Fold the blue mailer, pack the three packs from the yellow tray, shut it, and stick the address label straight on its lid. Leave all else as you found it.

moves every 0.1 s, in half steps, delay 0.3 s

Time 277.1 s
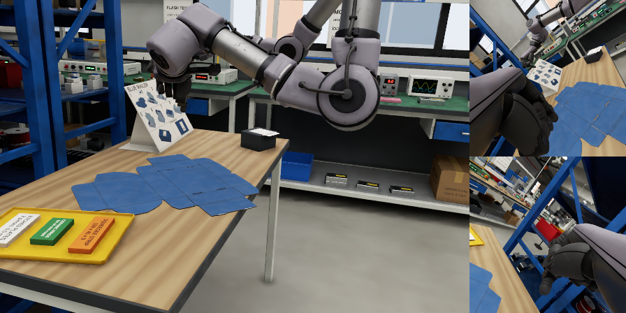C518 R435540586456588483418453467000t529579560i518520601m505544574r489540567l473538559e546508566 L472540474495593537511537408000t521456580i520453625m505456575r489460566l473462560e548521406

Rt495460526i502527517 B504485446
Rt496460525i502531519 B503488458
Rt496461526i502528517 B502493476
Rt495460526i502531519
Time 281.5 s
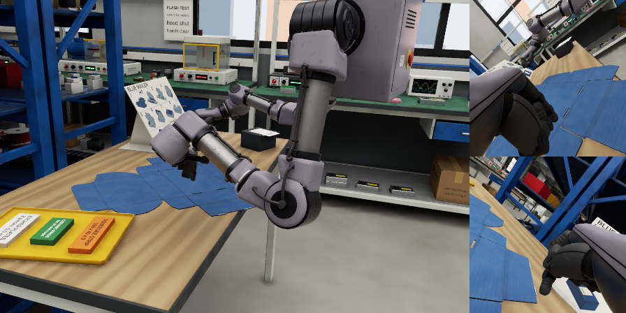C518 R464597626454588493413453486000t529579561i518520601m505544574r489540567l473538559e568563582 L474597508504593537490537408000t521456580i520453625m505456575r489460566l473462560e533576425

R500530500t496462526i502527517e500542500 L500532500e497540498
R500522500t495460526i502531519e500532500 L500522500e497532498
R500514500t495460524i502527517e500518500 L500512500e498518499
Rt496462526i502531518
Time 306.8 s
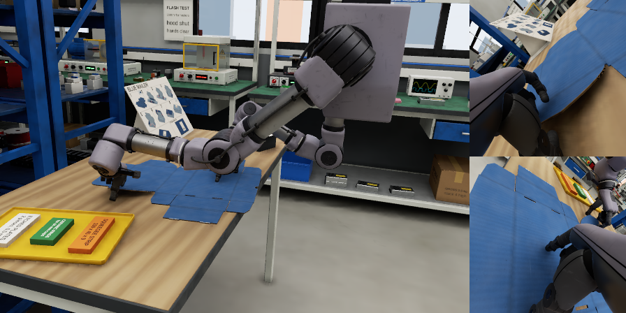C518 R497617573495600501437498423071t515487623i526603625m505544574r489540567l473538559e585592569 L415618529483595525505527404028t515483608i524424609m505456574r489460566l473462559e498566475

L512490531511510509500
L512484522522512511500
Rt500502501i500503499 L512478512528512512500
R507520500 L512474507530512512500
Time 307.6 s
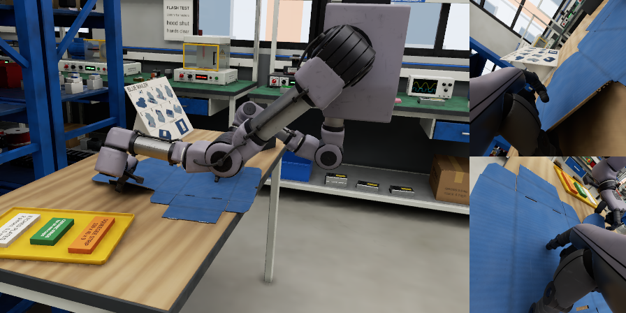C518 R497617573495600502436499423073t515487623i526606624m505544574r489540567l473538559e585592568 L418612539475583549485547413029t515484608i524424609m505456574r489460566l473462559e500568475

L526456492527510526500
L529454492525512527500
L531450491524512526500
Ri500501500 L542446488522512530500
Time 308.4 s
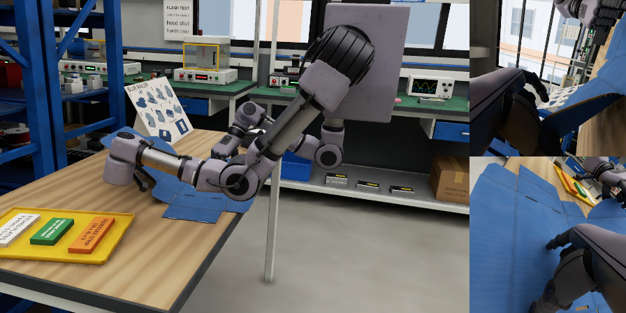C518 R497617574495600502436498423073t515487623i526606624m505544574r489540567l473538559e585592568 L429591538461545580451563440029t516485609i524424609m505456574r489460566l473462559e509578464

Rt501503501 L594456480513508532500t499497499
L601468480510508530500
Ri500500499 L604478479509508527500
Rt500504502 L605490478508508521500
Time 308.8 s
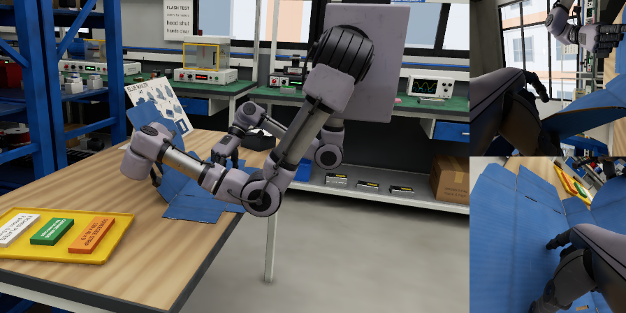C518 R497617573495600502437498423073t515487623i526606624m505544574r489540567l473538559e585592568 L445578534458526587432555451029t516484608i524424609m505456574r489460566l473462559e522585460

L608502477508510517500
L608516477507512516500
L587520481506510513500
L550514491m500501500
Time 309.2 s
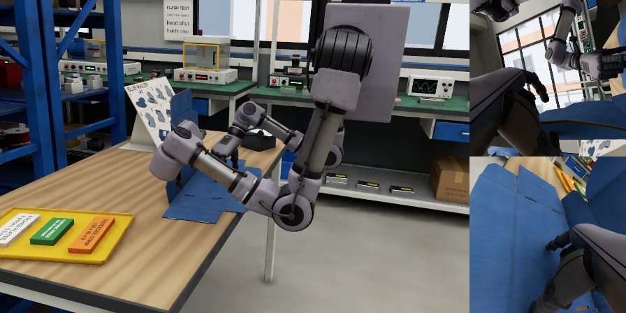C518 R497617573495600501437498423072t515487623i526604625m505544574r489540567l473538559e585592569 L468573530459513590421544457029t515484608i524424609m505456574r489460566l473462559e539591455

Lt501496499
Rt502506501i500502499
Rt502506502 Lt502496499
hold
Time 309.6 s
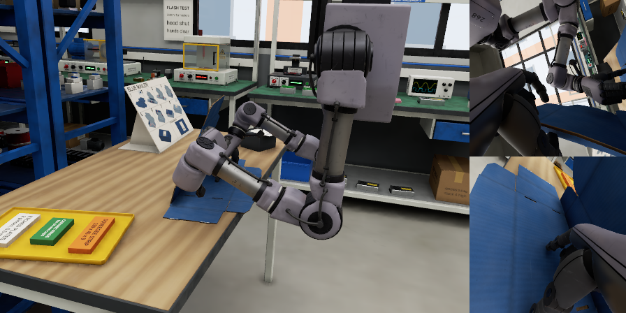C518 R497617573495600502437498423072t514487623i526604625m505544574r489540567l473538559e585592568 L482576527462507592416539462029t514484608i524424609m505456574r489460566l473462559e554593450

Rt502507502i500503499
Lm500501501
Rt502507502 Lt502496499
Rt502507502 Lt503496499
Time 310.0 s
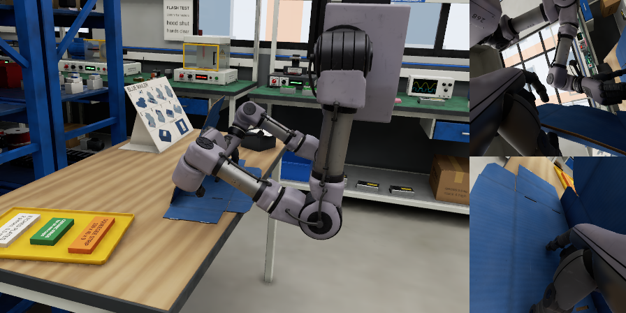C518 R497617573495600502437498423073t515486622i526604625m505544574r489540567l473538559e585592568 L482576527462507592416538463029t514484608i524424609m505456574r489460566l473462559e554593450

Rt502508503 L488498504499500497500
L452488513496496491500
L419484521495494485500
Ri500501500 L405488524494494482500t502496500m500502502
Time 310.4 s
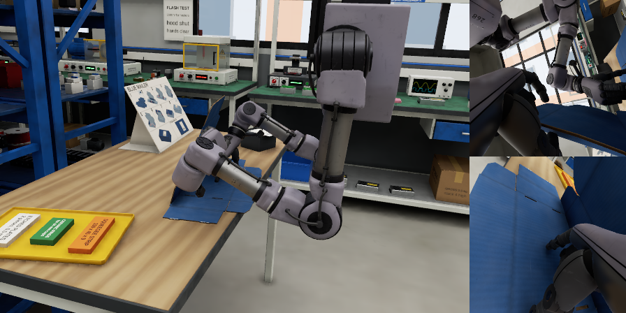C518 R497617573496600502437499423073t515487622i526605624m505544574r489540567l473538559e585592568 L482576527462507592416538463029t515484608i524424609m505456574r489460566l473462559e554593450

L405498521494492482500t502497500
L405512521494492480500
L411520511492492479500
Ri500499500 L420520489494494480500t500499500m500499499
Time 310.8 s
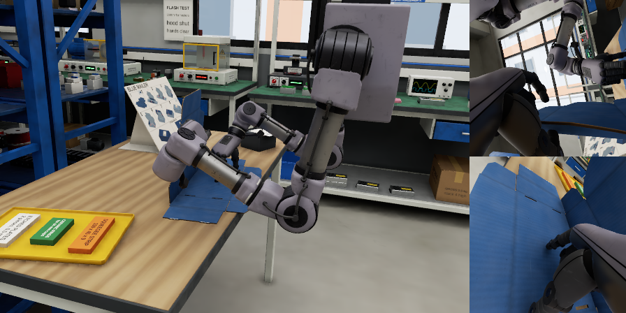C518 R497617574496600502437499423072t515488623i526606624m505544574r489540567l473538559e585592568 L465572530460514590421545458026t517482608i524424609m505457575r489460565l473462559e541592454

L431520460493494481500t500500501
Ri500498501 L438520436493494484500t499502501
L454516434496496488500t499503500
Ri500497501 L478508463
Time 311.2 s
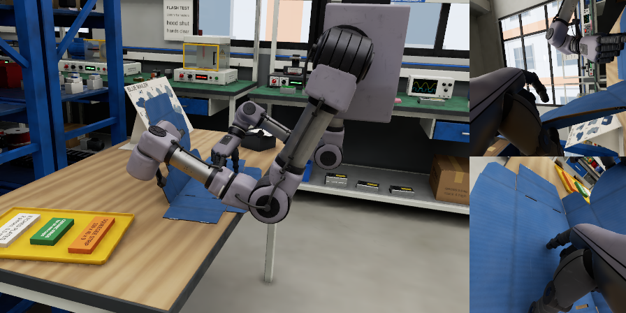C518 R497617574496600502437499423072t515488623i526607624m505544574r489540567l473538559e585593568 L447576531459524588430553453025t517480608i524424609m505457575r489460566l473462559e526587456

L496504488t499502500
hold
L501500498
R506508499496500502500i500497501 L491500495498494492500
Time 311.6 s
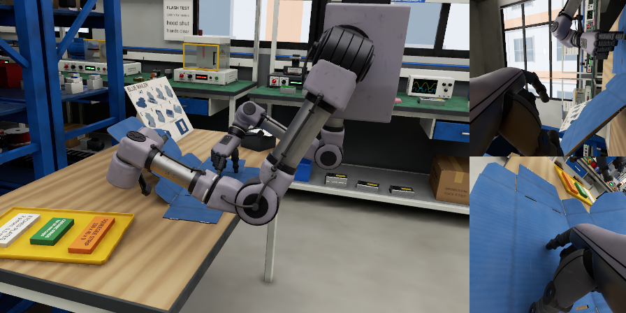C518 R497617574496600502437499423072t515488623i526606624m505544574r489540567l473538559e585592568 L439579520459529586435557450028t516483608i524424609m505457575r489460566l473462559e518584446

R503476499496500507500 L468504483493480472500
R491440499498502511500i500497501 L448506473489466456500
R462412500501508510500t500499500i500500501 L441506471488462450500
R430418507501518506500t499495499i500501500 L435504472486460449500
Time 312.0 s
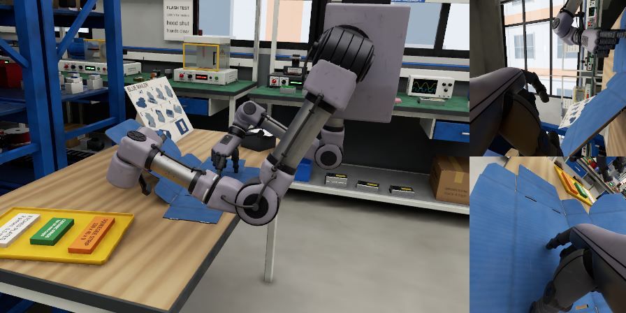C518 R498616574495600502437498423070t515490624i526605624m505544574r489540567l473538559e585592569 L437579520457532585439559447028t516484608i524424609m505457575r489460566l473462559e518584446

R399450516501532498500t499494498 L430504469486460449500
R391486529500542493500 L433504471487460452500
R400502549496548491500 L436506470485460451500
R422502567495550490500 L435508472486460449500
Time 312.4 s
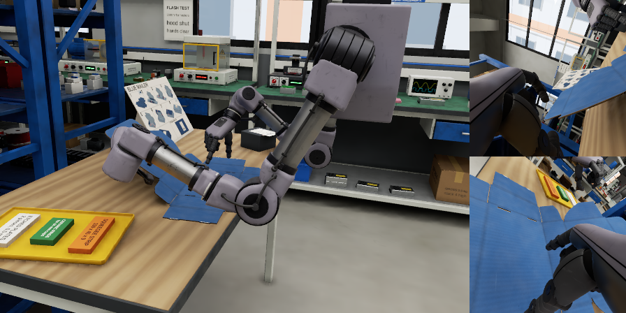C518 R487600575490599503429495429068t516491624i526604625m505544574r489540567l473538559e575592569 L424581513453557568481568429028t516484608i524424609m505457575r489460566l473462559e517584445

R450492575495544492500 L434508474486460449500
R472486560496532495500 L432506473486460449500
R490492531498516499500 L433508471485462451500
L430508469485462451500
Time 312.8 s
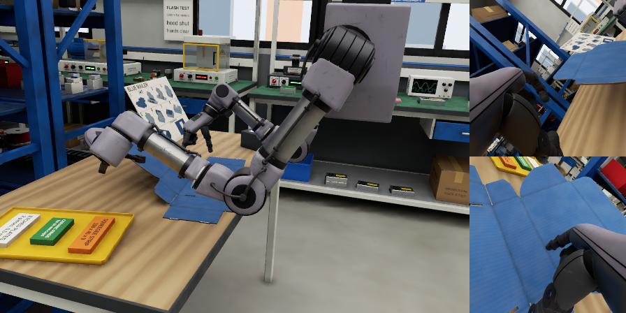C518 R468599586499600501409500458071t516488623i526604625m505544574r489540567l473538559e556588569 L410584506462579549526560424028t516484608i524424609m505457575r489460566l473462559e511581451

L431508467484460450500
L432508470485462451500
L438508474487466457500
L445508475487468459500
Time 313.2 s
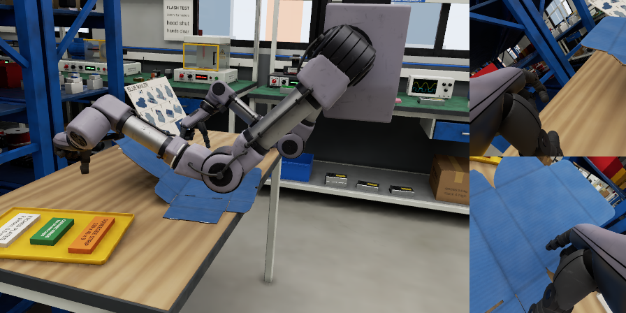C518 R466598592500600500405500468071t516488623i526604625m505544574r489540567l473538559e553586575 L396586499483593533565535432028t516484608i524424609m505457575r489460566l473462559e499571458

L466506484491478473500
L485500493
hold
L502502501
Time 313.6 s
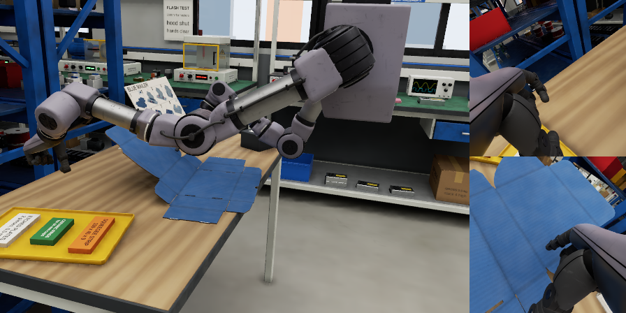C518 R466598592500600500405500467071t516488623i526604625m505544574r489540567l473538559e553586575 L385588493507597524586506449028t516484608i524424609m505457575r489460566l473462559e483551463

hold
hold
R500498500 L500498500
R500490500e502490501 L500490500e500490500
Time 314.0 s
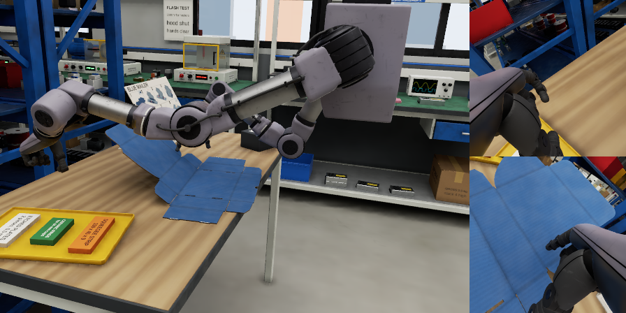C518 R466598592500600500405500467071t516488623i526604625m505544574r489540567l473538559e554586575 L384588492509597522587504451028t516484608i524424609m505457575r489460566l473462559e481547464

R500482500e502482501 L500482500e500480500
R499484502e502482501 L500484500e500482500
hold
hold
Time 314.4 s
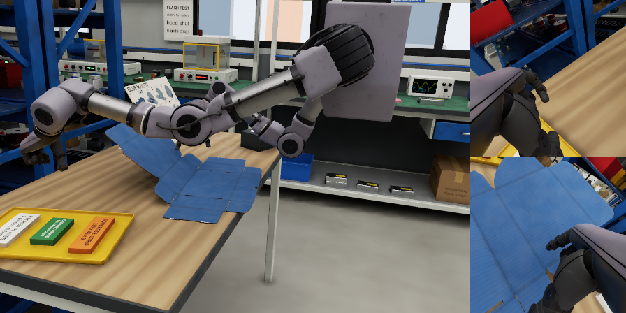C518 R466596592500600500405500467071t516488623i526604625m505544574r489540567l473538559e553586575 L384586492508597522587504451028t516484608i524424609m505457575r489460566l473462559e481546464

hold
hold
hold
B497497501
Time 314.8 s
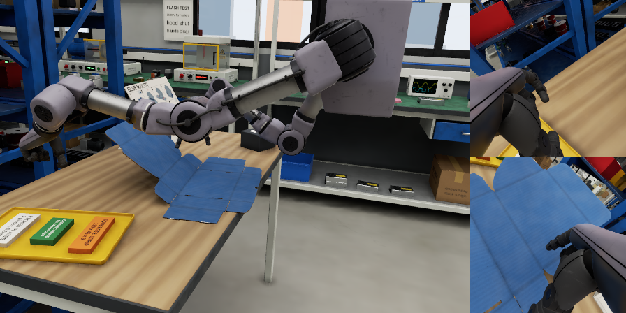C518 R466595592500600500405500467071t516488623i526604625m505544574r489540567l473538559e554583575 L384585492509597522587504451028t516484608i524424609m505457575r489460566l473462559e481544464

B490488503
B482477506
B474467509
B468459512
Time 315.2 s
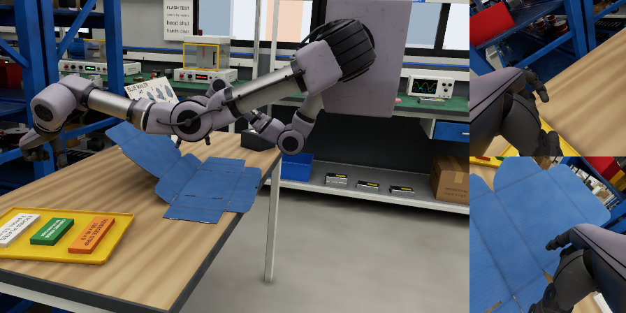C518 R466595592500600500406500467071t516488623i526604625m505544574r489540567l473538559e554583575 L385585492508597522587504451028t516484608i524424609m505457575r489460566l473462559e481544464

B464454513
L500500500 B462452514
B463453513
B466457512
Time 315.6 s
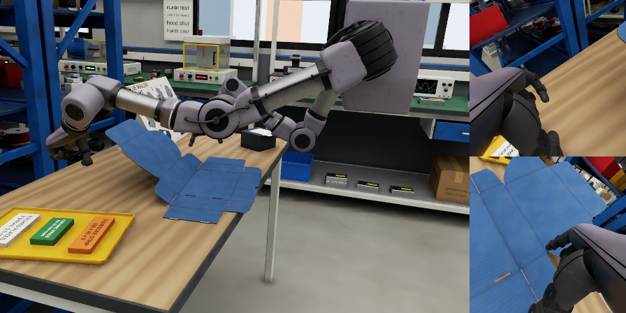C518 R479595601500600500407500464071t516488623i526604625m505544574r489540567l473538559e565583585 L401585499508597522588504453028t516484608i524424609m505457575r489460566l473462559e495544472

B471462511
B478471508
B486481505
B493492502
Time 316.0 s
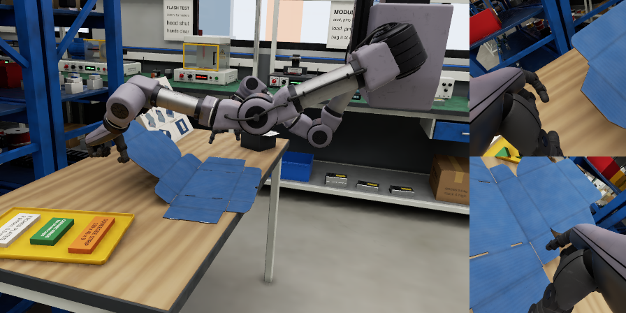C518 R495595613500600500408500461071t516488623i526604625m505544574r489540567l473538559e582583600 L421585508507597523590504457028t516484608i524424609m505457575r489460566l473462559e517544485

hold
hold
hold
hold
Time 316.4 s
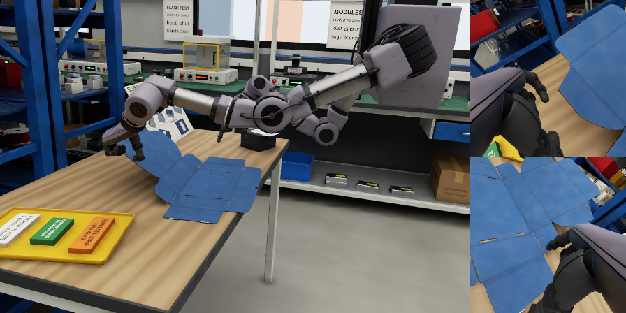C518 R501595618500600500408500460071t516488623i526604625m505544574r489540567l473538559e590583608 L428585511507597523591504458028t516484608i524424609m505457575r489460566l473462559e526544491

hold
hold
hold
hold
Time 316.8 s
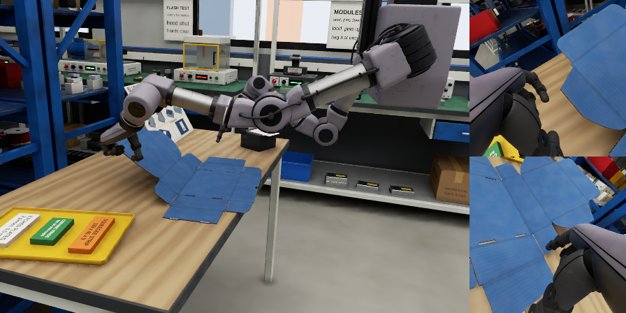C518 R500595617500600500408500460071t516488623i526604625m505544574r489540567l473538559e589583607 L427585511507597523591504458028t516484608i524424609m505457575r489460566l473462559e526544491

hold
hold
R501534498 L500556496
R503566495 L501604494498500499500
R506574494 L506586494
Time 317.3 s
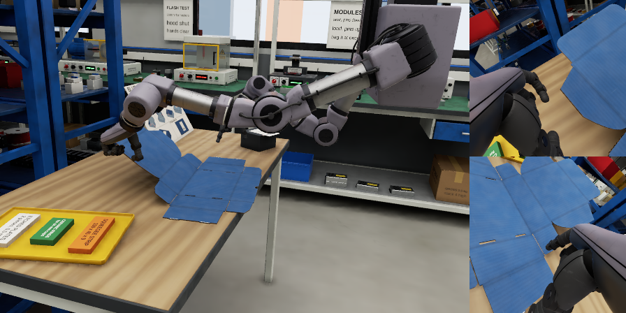C518 R500595617500600500408500460071t516488623i526604625m505544574r489540567l473538559e589583607 L427585511507597523591504458028t516484608i524424609m505457575r489460566l473462559e526544491

R503558495 L501530498
R499532497
R498512499
hold
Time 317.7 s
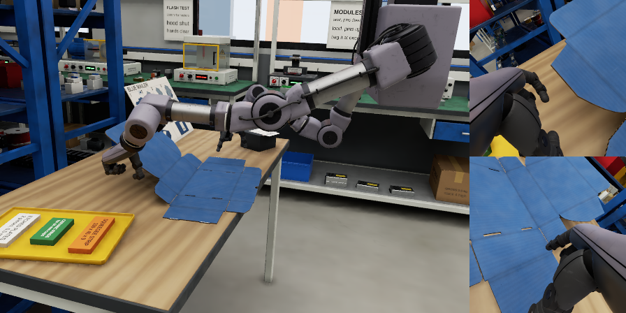C518 R501606616501600500409501460071t516488623i526604625m505544574r489540567l473538559e593585605 L428599510508597522591503458028t516484608i524424609m505457575r489460566l473462559e525542491

hold
hold
hold
L498500499
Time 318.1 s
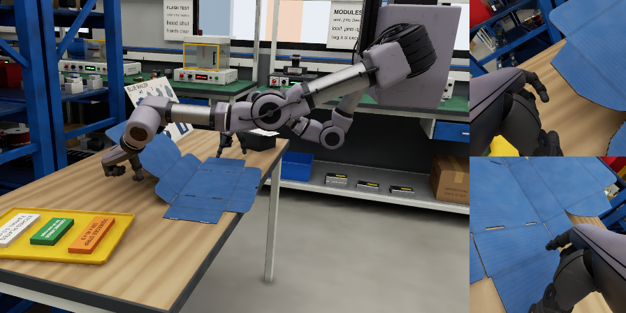C518 R501610616500600500408500460071t516488623i526604625m505544574r489540567l473538559e595586604 L428600510507597522591503458028t516484608i524424609m505457575r489460566l473462559e525542491

L496500500
hold
L497498501
hold
hold
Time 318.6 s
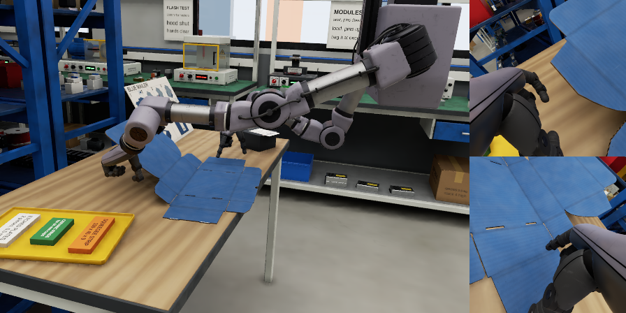C518 R501610616500600500408500460071t516488623i526604625m505544574r489540567l473538559e595586604 L427600510507597522591503458028t516484608i524424609m505457575r489460566l473462559e525541491

hold
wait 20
R501520498500498500500 L514490530
R501540498 L528478557
R504542500 L542470566504506500500
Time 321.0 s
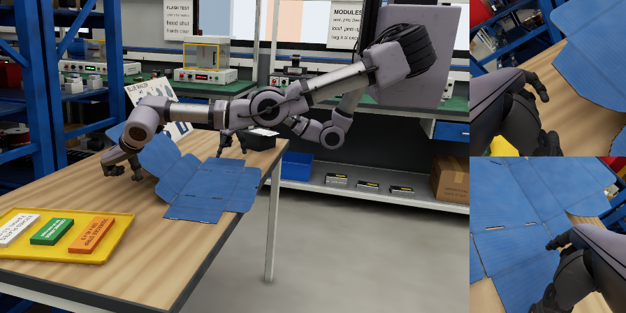C518 R501610616500600500408500460071t516488623i526604625m505544574r489540567l473538559e595586604 L427600510507597522591503458028t516484608i524424609m505457575r489460566l473462559e524540491

R504532500 L545462553508512498500
R502524497 L545460530515520495500
R507524497i500501500 L549464511520526494500
R508526498501500498500t499502501 L552470499522528495500i500500501
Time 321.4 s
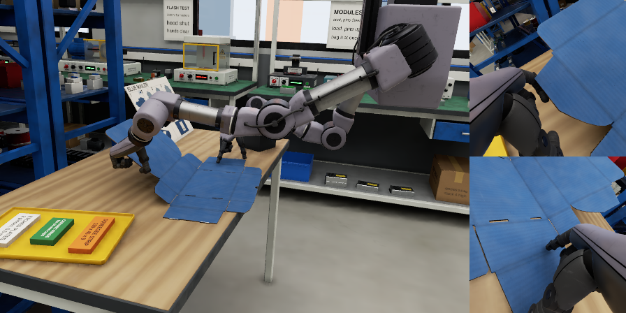C518 R501616616501600500409500459071t516488623i526604625m505544574r489540567l473538559e596586604 L432596519507597523590504457028t516484608i524424609m505457575r489460566l473462559e530550495

Rt499503501i500502499 L552474499522528495500
Rt499504501 L556476497522526495500
Ri500503499 L563476496518520497500
Rt499505502i500504499 L583480495513510501500
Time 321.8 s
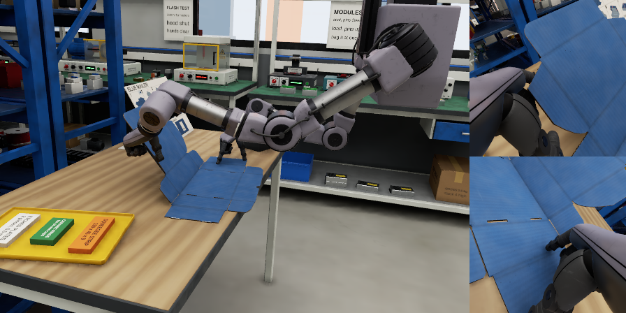C518 R501617616498600499409498459073t516485622i526603625m505544574r489540567l473538559e597586604 L442587524514593533582508443028t516484608i524423609m505457575r489460566l473462559e534556491

Ri500505498 L599484492510500504500i500501500
Rt499505502 L608498489
Rt499505502i500504499 L605510485503500499500
L602524483
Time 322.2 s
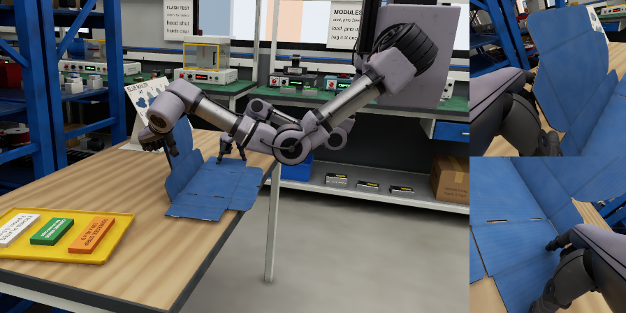C518 R501617616498600499409498459073t515486622i526603625m505544574r489540567l473538559e598586604 L456582524520588543574515434028t516484608i524423610m505457575r489460566l473462559e541565484

Rt499506502 L597536484i500500499
L591546485
L588554486
L574558487
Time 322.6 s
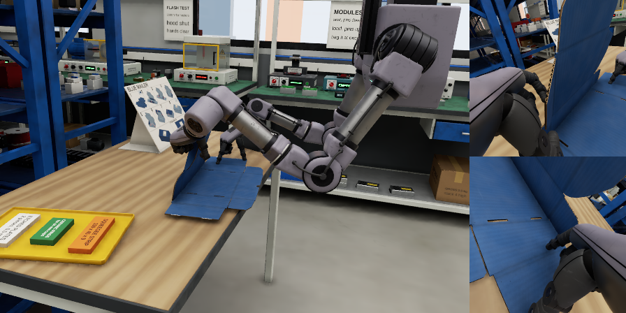C518 R501617616499600500409499459073t515486623i526605625m505544574r489540567l473538559e597586604 L478583521518588545574518435028t516484608i524424610m505457575r489460566l473462559e560579478

Rt499506502 L561562488
Rt499507502 L542552493499502497500i500500501
L529540494
L517526496497502498500t501498500i500502501m500500499
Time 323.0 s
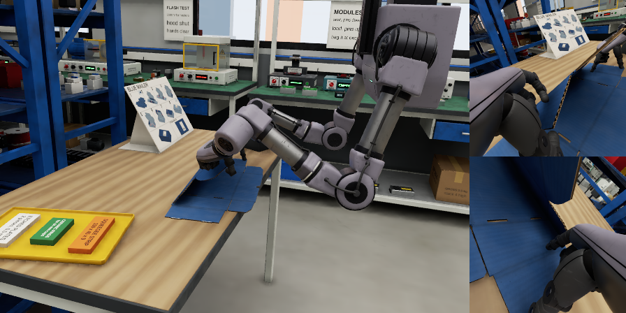C518 R501617616499600500409499459073t515487623i526605625m505544574r489540567l473538559e597586604 L496594518518587545574518435028t516484608i524424609m505457575r489460566l473462559e580586472

Rt500507502 Lt501495499i500505499m500500497r500500498l500500498
Lt500492499i499508498r500500497
Lm500500497l500500497
Rt501507502i500502499 Lt501496499i500503500m500500497r500500497
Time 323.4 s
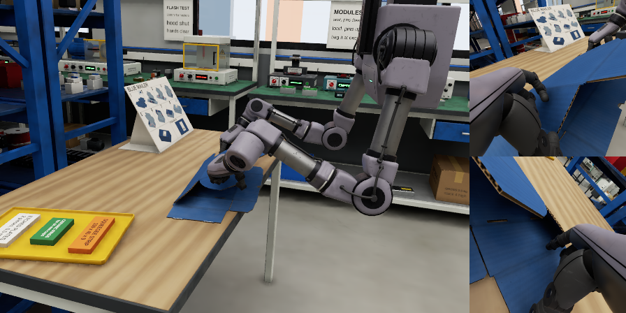C518 R501617616499600500409499459073t514487623i526605625m505544574r489540567l473538559e597586604 L503603517519587544574517435029t515484609i524423609m505457575r489460566l473462559e587588470

L503502499500500500500t501498500i500501502m500500497r500500497l500500498
Rt501508502 Lt501499500i500500502m500500497l500500498
Lr500499498l500499498
Lt500500499i500499501r500499500l500499499
